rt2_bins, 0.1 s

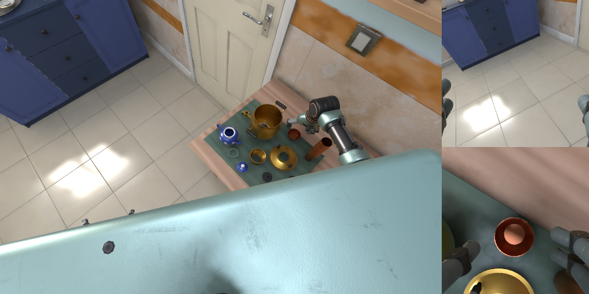R 455 -454 106, 21 -11 -97, -45 -90 0, 72, tips 0 -45 145, 12 44 146, -12 44 146. L 251 373 103, 88 21 -42, 8 -95 -30, 126, tips 0 75 145, 12 -74 147, -12 -74 147. Base. Camera 109 -14 867, 40 -9 -91, -22 -98 0

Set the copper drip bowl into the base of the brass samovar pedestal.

0 128 129 126 128 128 128 108 128 128 128 128 128 128 128 128 128 128 128 128 128 128 128 0 128 128 128 128 128 128 128 128 128 128 128 128
